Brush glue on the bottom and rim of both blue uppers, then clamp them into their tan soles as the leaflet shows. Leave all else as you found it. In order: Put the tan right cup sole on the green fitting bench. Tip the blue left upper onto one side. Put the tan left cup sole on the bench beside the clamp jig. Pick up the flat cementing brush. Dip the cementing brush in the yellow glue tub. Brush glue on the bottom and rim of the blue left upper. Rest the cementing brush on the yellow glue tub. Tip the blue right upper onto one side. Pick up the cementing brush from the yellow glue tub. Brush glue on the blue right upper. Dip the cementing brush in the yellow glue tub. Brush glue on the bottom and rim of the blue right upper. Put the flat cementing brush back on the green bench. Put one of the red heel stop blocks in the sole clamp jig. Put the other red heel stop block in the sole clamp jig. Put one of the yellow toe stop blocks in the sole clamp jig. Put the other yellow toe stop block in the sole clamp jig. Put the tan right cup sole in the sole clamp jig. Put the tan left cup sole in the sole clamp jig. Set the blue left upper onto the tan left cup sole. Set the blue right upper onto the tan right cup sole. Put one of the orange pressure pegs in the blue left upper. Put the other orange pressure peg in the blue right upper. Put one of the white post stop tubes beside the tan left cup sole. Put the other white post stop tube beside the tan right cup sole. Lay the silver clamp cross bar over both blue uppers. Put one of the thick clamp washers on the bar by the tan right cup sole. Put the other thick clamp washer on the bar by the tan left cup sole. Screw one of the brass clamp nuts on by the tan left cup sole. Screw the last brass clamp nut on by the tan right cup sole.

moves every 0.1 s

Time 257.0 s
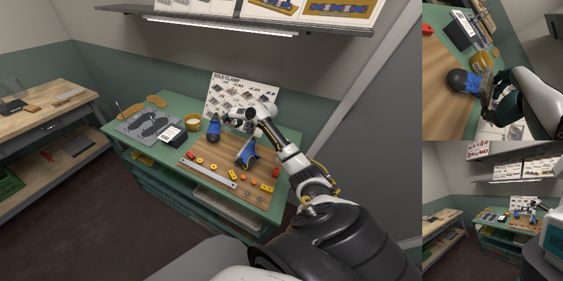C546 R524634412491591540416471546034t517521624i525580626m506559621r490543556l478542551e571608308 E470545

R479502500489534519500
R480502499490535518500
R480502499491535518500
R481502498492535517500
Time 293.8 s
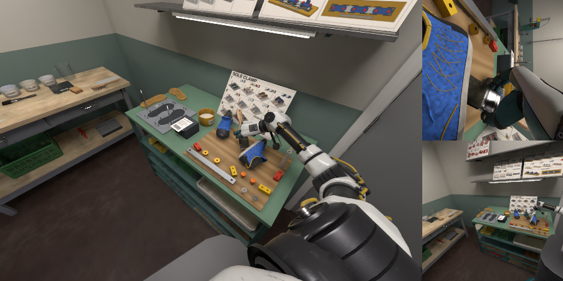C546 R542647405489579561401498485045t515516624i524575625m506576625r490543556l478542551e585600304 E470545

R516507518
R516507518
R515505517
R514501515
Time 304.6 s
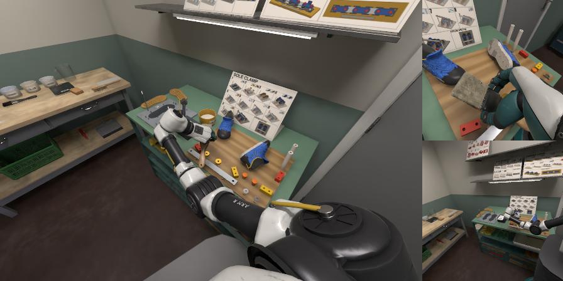C545 R490636389506590542599500485045t515516625i524575625m506576625r490543556l478542551e493612302 E470545

B531512498
B537514497
B540515497
B542516497
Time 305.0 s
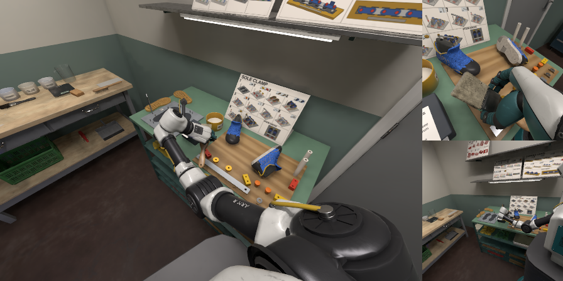C546 R491637388507591542599500485045t515516625i524575625m506576625r490543556l478542551e496612300 E470545

B540515497
B535514497
B528511498
B519507499
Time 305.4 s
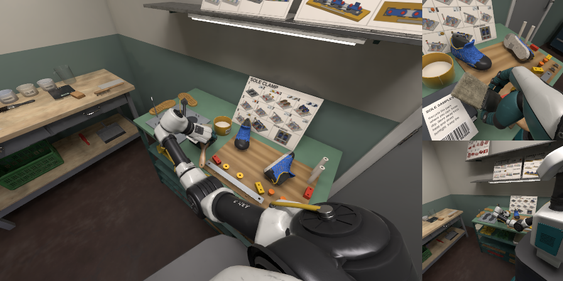C546 R492637388507591542599499485045t515516625i524575625m506576625r490543556l478542551e497612300 E470545

B510504500
hold
hold
hold
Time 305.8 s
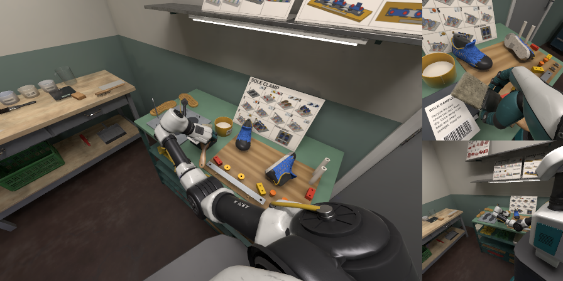C546 R491636388506591542599500485045t515516625i524575625m506576625r490543556l478542551e494613302 E470545

hold
Rt504531492
hold
hold
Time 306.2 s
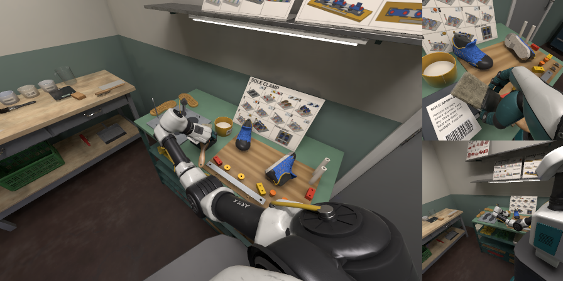C546 R491637389507591542599500485045t516515625i524575625m506576625r490543556l478542551e494612302 E470545

hold
hold
hold
R500508499
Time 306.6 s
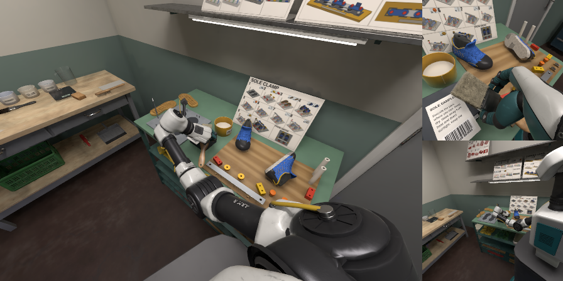C546 R491637389507591542599500485045t516515625i524575625m506576625r490543556l478542551e494612302 E470545

R500517499
R500514498
hold
Rt502531492
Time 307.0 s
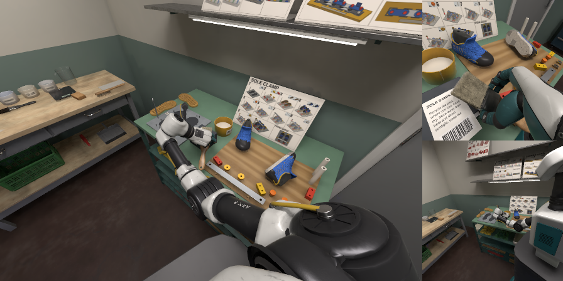C546 R491642388507591542599500485045t516515625i524575625m506576625r490543556l478542551e495613301 E470545

hold
hold
R501496502498495498500
R503493506496490495500
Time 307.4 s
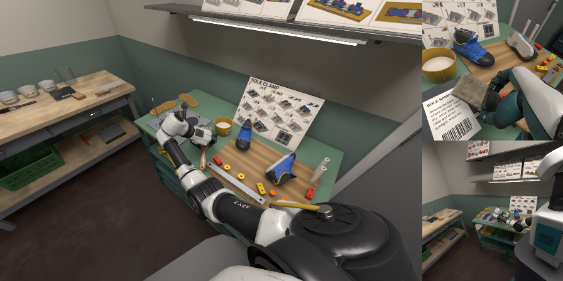C546 R491641389507591540599498489045t516515625i524575625m506576625r490543556l478542551e495613301 E470545

R505488511494483491500
R506486515493478488500
R507485519491473484500
R509485521491469481500
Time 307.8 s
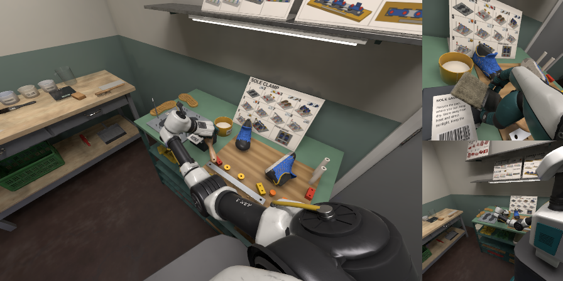C546 R494637396512594532595479524045t516515625i524575625m506576625r490543556l478542551e497613303 E470545

R512486523492467479500
R513488524493466478500
R513491525494466478500
R512493525496466478500
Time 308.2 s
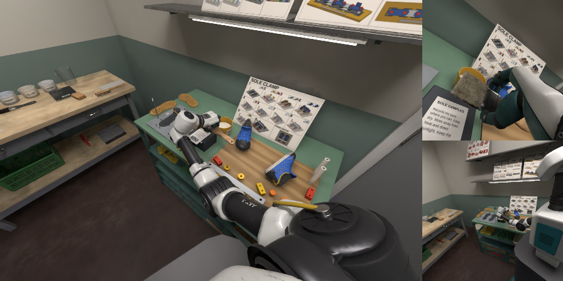C546 R500633407526591532563459566045t516515625i524575625m506576625r490543556l478542551e503616304 E470545

R512494524497466478500
R512494523496466478500
R512493522496465478500t501531492
R512492522496466478500
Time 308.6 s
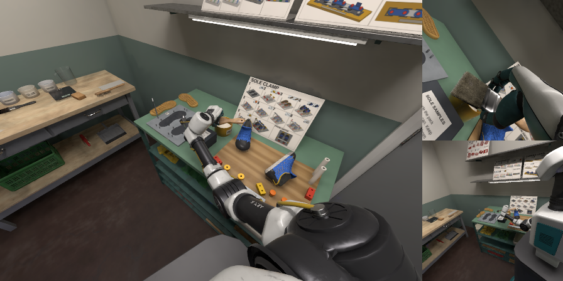C546 R505630418536583541509453588045t516516625i524575625m506576625r490543556l478542551e513620304 E470545

R512492522496467477500
R513492522496468477500
R514493522496469476500
R515493523496469476500
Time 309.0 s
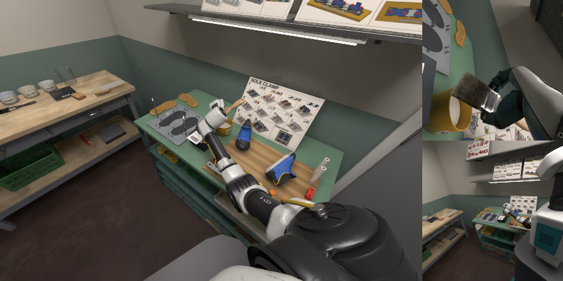C546 R511628428542573554455465582045t515516625i524575625m506576625r490543556l478542551e524619308 E470545

R514493522497470476500
R514494521498472477500
R512495519500474479500
R511495517501477481500
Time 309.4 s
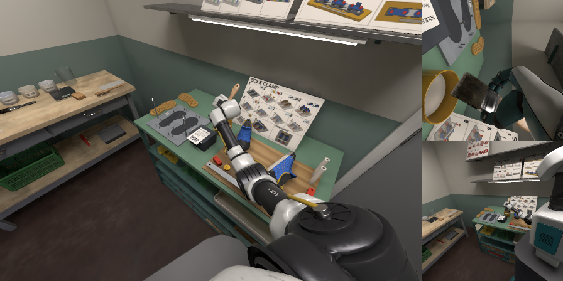C546 R517626438540561569419488557045t515516625i524575625m506576625r490543556l478542551e531614315 E470545

R508495513502482486500
R505495509501486490500
R502497504501492494500
R501497501
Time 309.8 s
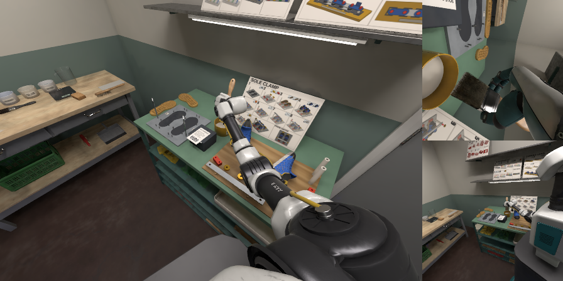C546 R519625442535554576410498543045t515516625i524575625m506576625r490543556l478542551e534610319 E470545

R500498498500499499500
hold
R500498498500500500500
hold
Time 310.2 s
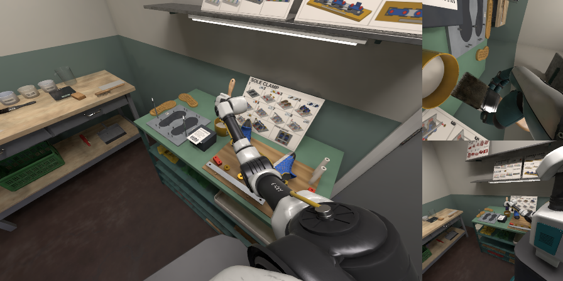C546 R519625442535554576410499543045t515516625i524575625m506576625r490543556l478542551e535610319 E470545

hold
R499505498
R499516497499500500500
R499526496
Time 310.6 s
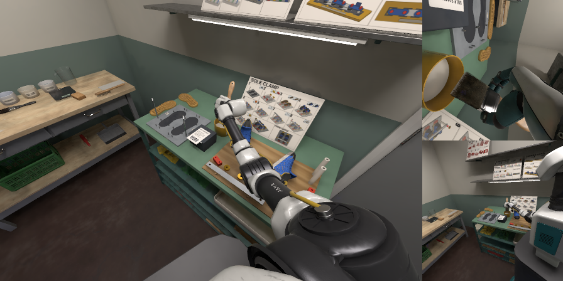C546 R519630442535555576410499543045t515516625i524575625m506576625r490543556l478542551e534610318 E470545

R500528496
R500526495
R499523495
R498520495
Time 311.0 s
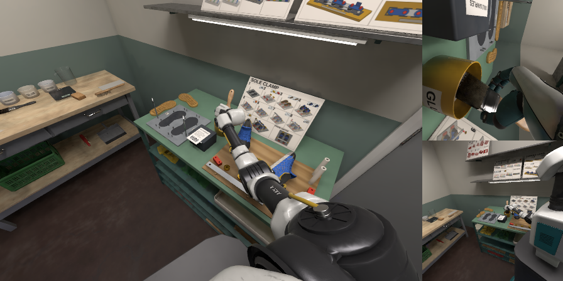C546 R519641440535555575410499543045t515516625i524575625m506576625r490543556l478542551e534613316 E470545

R498518496
R499512498
R501505501
R502498503
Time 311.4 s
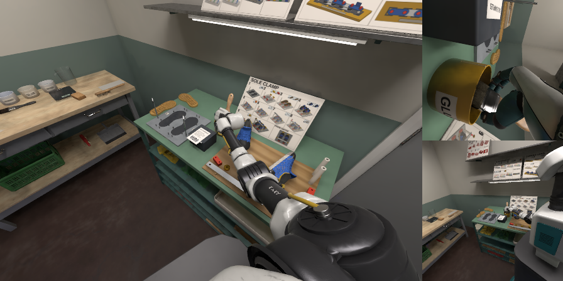C546 R519646441535555576410499543045t515516625i524575625m506576625r490543556l478542551e532613316 E470545

R502497504
R502497502
hold
R500497499
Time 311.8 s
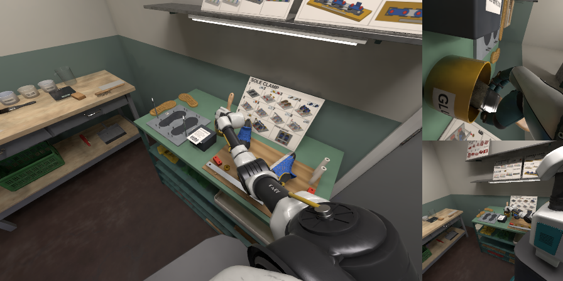C546 R519646442535555576410499543045t515516625i524575625m506576625r490543556l478542551e532611317 E470545

hold
hold
hold
R499489498
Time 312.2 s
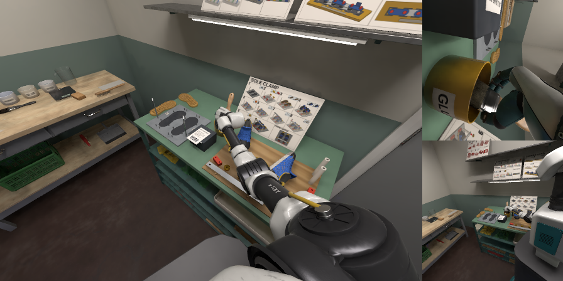C546 R519646442535555575410499543045t515516625i524575625m506576625r490543556l478542551e532611318 E470545

R499480497
R500474497
R500472498
R500467499
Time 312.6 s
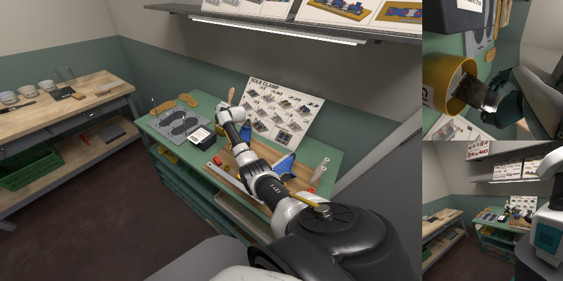C546 R519636442535555576410499543045t515516625i524575625m506576625r490543556l478542551e534611317 E470545

R500463498499499500500
R504471488496493500500
R509483476493486501500
R514496462490479501500
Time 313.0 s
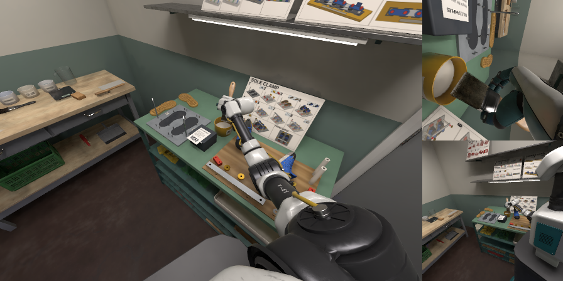C546 R522627436525561575405501531045t515516624i524575625m506576625r490543556l478542551e542611317 E470545

R516501454487474502500
R516504451486472502500t503531492
R514504453487473502500
R510504462489478502500
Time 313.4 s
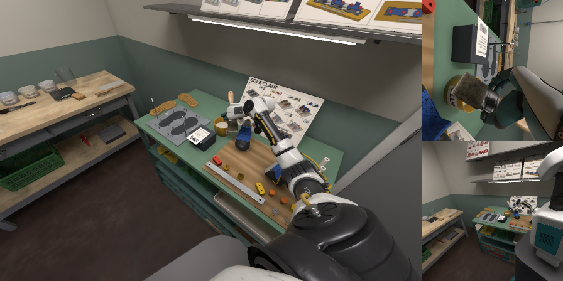C546 R526630417497574568400502494045t515516625i524575625m506576625r490543556l478542551e566607312 E470545

R507502472492484501500
R504500483495491501500
hold
hold
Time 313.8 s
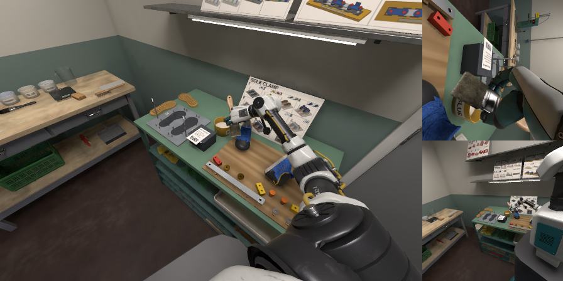C546 R527630411489577562402500482045t515516625i524575625m506576625r490543556l478542551e574603311 E470545

hold
hold
hold
hold
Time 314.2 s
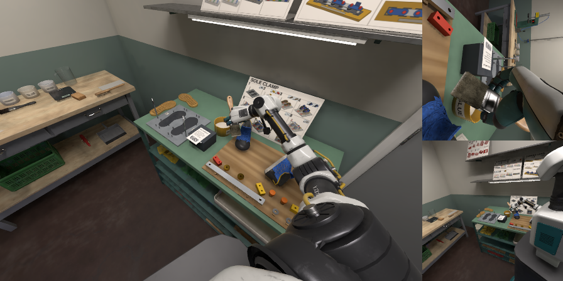C546 R527631411489577562402500483045t515516625i524575625m506576625r490543556l478542551e574603311 E470545

R499499499
hold
hold
hold
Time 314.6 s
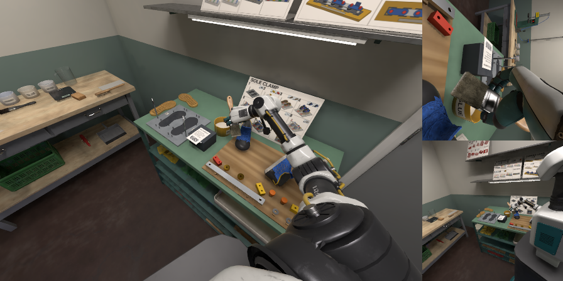C546 R527631411489577562402500483045t515516625i524575625m506576625r490543556l478542551e573603311 E470545

B498499499
B491497497
B480493493
B470490489
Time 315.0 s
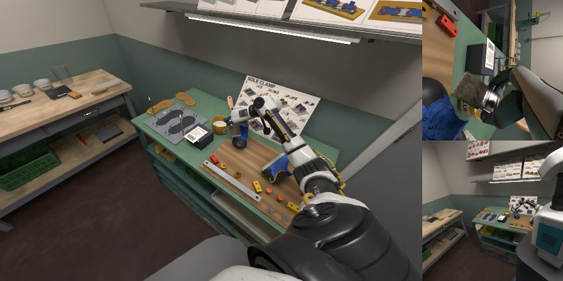C546 R529631410489578562402500483045t515516625i524575625m506576625r490543556l478542551e574603311 E470545

B462487486
B457485485
B457485485
B461487486
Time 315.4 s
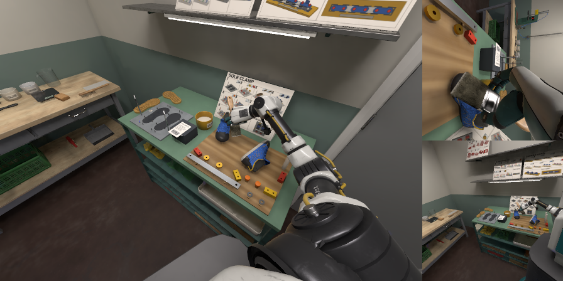C546 R527631411488577562402499483045t515516625i524575625m506576625r490543556l478542551e571603314 E470545

B468489488
B478492492
B490496496
hold
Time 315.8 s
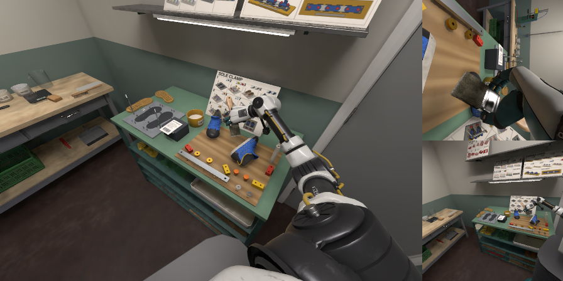C546 R526630412488577563402499483045t515516625i524575625m506576625r490543556l478542551e571603313 E470545

R496500503
hold
hold
hold
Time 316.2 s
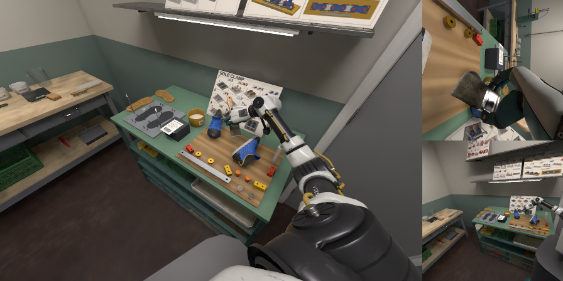C546 R528631411489578562402500483045t515516625i524575625m506576625r490543556l478542551e574603311 E470545

hold
hold
hold
R499513499
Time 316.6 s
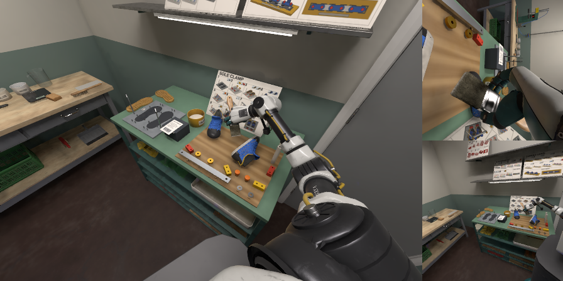C546 R527631411489577562402500483045t515516625i524575625m506576625r490543556l478542551e573603311 E470545

R500528499
R501536499
R501530499
R500518498
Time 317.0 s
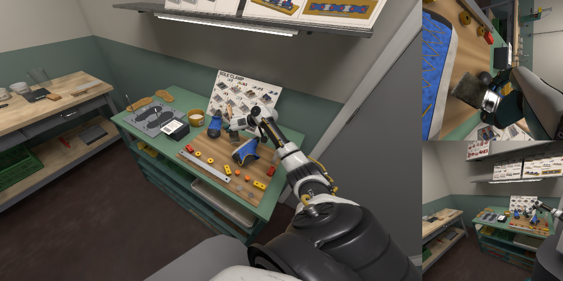C546 R528645412489577562402499483045t515516625i524575625m506576625r490543556l478542551e570607310 E470545

hold
hold
hold
hold
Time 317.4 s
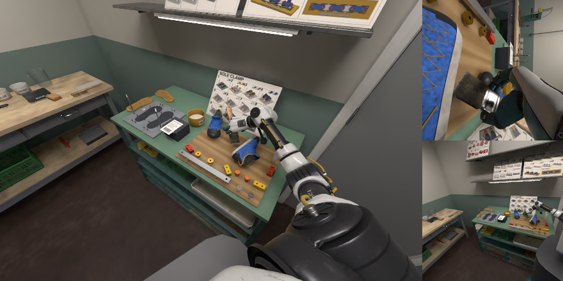C546 R528646411489577562402500483045t515516625i524575625m506576625r490543556l478542551e569608310 E470545

hold
R500497499
hold
hold
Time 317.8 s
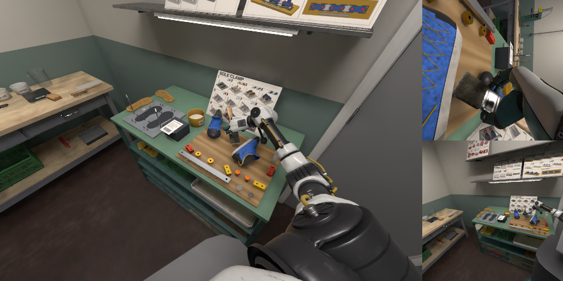C546 R528645412489577562402500483045t515516625i524575625m506576625r490543556l478542551e570607310 E470545

hold
R503499493501500500500
R507501488502500500500
R511502488502500500500
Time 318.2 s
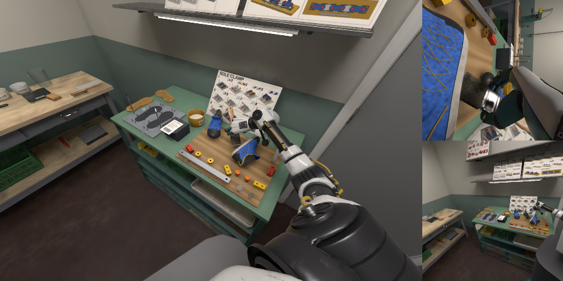C546 R530646409489577563402500483045t515516625i524575625m506576625r490543556l478542551e573607307 E470545

R512502492502500501500
R512503500
R512504507
R512505511
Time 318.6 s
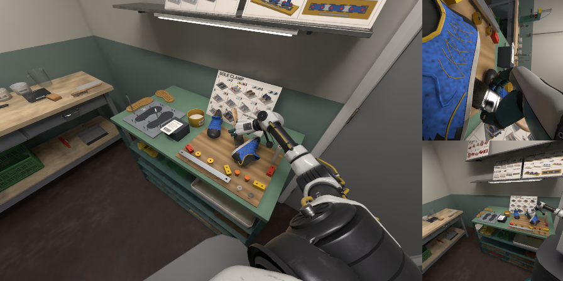C546 R535648410488576564402499483045t516516625i524575625m506576625r490543556l478542551e576605307 E470545

R512506512
R512505512
R513502511
R514500510
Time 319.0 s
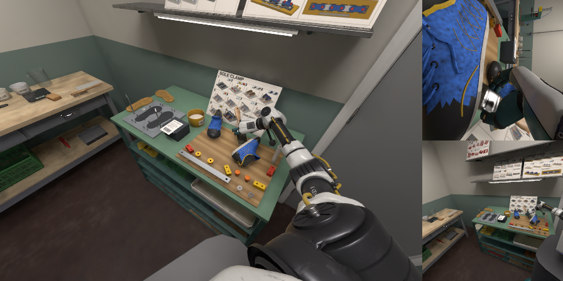C546 R541651416488576564402499482045t516516625i524575625m506576625r490543556l478542551e572604312 E470545

R514499508
R513497506
R514495504
R514493502
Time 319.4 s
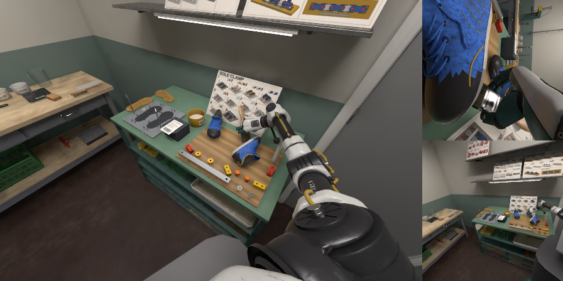C546 R547651419488576564402499482045t515516625i524575625m506576625r490543556l478542551e569601316 E470545

R513492501
R512489500
R511488498
R509486497
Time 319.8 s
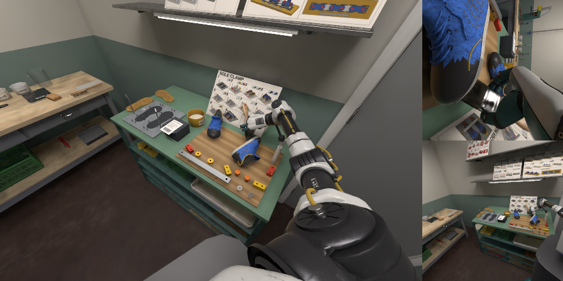C546 R552647419488576564402499482045t515516625i524575625m506576625r490543556l478542551e571598317 E470545

R508485496
R505484495
R503484494
R501483494
